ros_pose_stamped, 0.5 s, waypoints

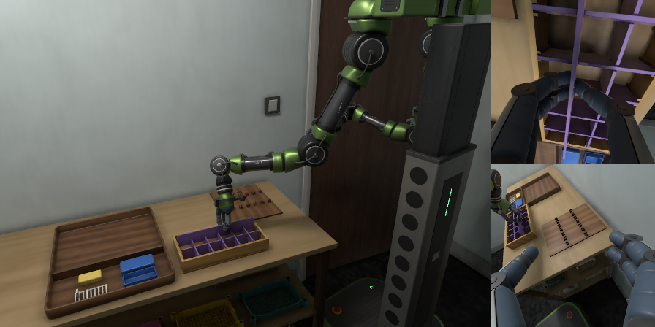R 433 85 1081, 38 79 -48, 84 -51 -19, 90, tips 0 -54 145, 12 53 147, -12 53 147. L 313 653 859, 12 4 -99, -97 19 -11, 0, tips 0 7 145, 12 -8 146, -12 -8 146. Base. Camera -676 1205 1592, 77 -51 -39, -56 -83 -2
right_pose: {position: {x: 0.4334, y: 0.0846, z: 1.0808}, orientation: {x: -0.773, y: -0.377, z: -0.398, w: 0.318}}
right_gripper: {position: 0.0897}
right_thumb: {thumb_x: 0.0000, thumb_y: -0.0540, thumb_z: 0.1452}
right_index: {index_x: 0.0115, index_y: 0.0528, index_z: 0.1467}
right_middle: {middle_x: -0.0115, middle_y: 0.0528, middle_z: 0.1469}
left_pose: {position: {x: 0.3132, y: 0.6528, z: 0.8592}, orientation: {x: -0.634, y: 0.771, z: -0.024, w: 0.058}}
left_gripper: {position: 0.0000}
left_thumb: {thumb_x: 0.0000, thumb_y: 0.0072, thumb_z: 0.1447}
left_index: {index_x: 0.0115, index_y: -0.0081, index_z: 0.1464}
left_middle: {middle_x: -0.0115, middle_y: -0.0084, middle_z: 0.1464}
base: {forward: 0.0000, left: 0.0000, turn_left: 0.000}

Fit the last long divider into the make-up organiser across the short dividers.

right_pose: {position: {x: 0.4333, y: 0.0846, z: 1.0805}, orientation: {x: -0.774, y: -0.377, z: -0.398, w: 0.318}}
right_thumb: {thumb_x: 0.0000, thumb_y: -0.0543, thumb_z: 0.1452}
right_index: {index_x: 0.0115, index_y: 0.0526, index_z: 0.1465}
right_middle: {middle_x: -0.0115, middle_y: 0.0525, middle_z: 0.1469}
left_pose: {position: {x: 0.3138, y: 0.6535, z: 0.8447}, orientation: {x: -0.634, y: 0.771, z: -0.024, w: 0.059}}
left_thumb: {thumb_x: 0.0000, thumb_y: -0.0129, thumb_z: 0.1337}
left_index: {index_x: 0.0115, index_y: 0.0098, index_z: 0.1375}
left_middle: {middle_x: -0.0115, middle_y: 0.0105, middle_z: 0.1365}
base: {forward: -0.0002, left: 0.0001, turn_left: 0.000}
